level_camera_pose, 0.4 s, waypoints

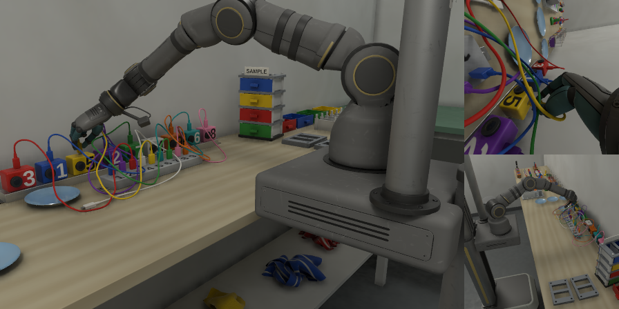R -363 238 950, -46 81 36, -66 -4 -75, 2, tips 11 29 104, 13 50 105, 6 37 53. Base. Camera 326, 0 26 96, 100 0 0
R409560488454581536434496425002t500500500i500500500m500500500 B500500500

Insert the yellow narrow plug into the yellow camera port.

R409560488454581535433494426000t503511496i502489496
